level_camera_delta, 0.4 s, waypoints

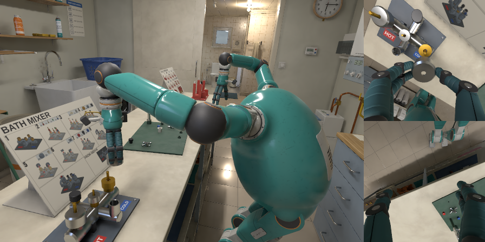R 245 300 1287, 0 100 1, -58 1 -82, 126, tips 0 -75 146, 12 74 147, -12 74 147. L -188 325 606, 2 100 -2, -34 3 94, 40, tips 0 29 145, 12 -29 147, -12 -29 147. Base. Camera 501, 1 33 95, 100 -5 0

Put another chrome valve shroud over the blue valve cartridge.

R500500500 L477526493500500501485t500484496i500513497m500512497 B500500500
